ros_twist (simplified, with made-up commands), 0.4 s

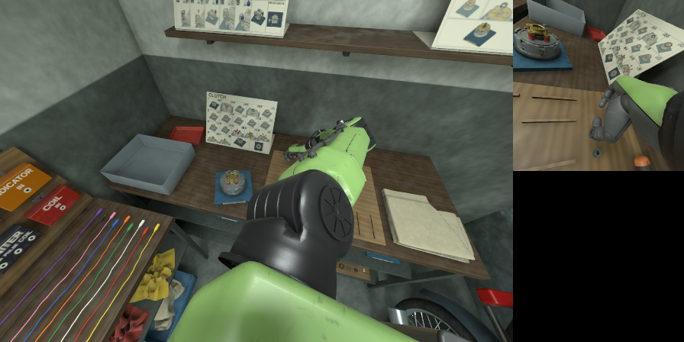R 150 -678 82, 4 16 -99, 96 -29 -1, 12, tips 17 27 107, 18 66 108, 6 43 74, -10 40 66. Base. Head -66 52. Camera 80 -69 768, 25 -56 -79, -91 -41 0

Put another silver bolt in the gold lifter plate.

twist: {linear: {x: -0.151, y: -0.057, z: -0.054}, angular: {x: 0.03, y: 0.04, z: -0.70}}
gripper: {position: 0.012}
thumb: {thumb_x: 0.000, thumb_y: 0.000, thumb_z: 0.000}
index: {index_x: 0.000, index_y: 0.000, index_z: 0.000}
middle: {middle_x: 0.000, middle_y: 0.000, middle_z: 0.000}
ring: {ring_x: 0.000, ring_y: 0.000, ring_z: 0.000}
cmd_vel: {linear: {x: 0.000, y: 0.000}, angular: {z: 0.000}}
head: {pan: 0.00, tilt: 0.00}
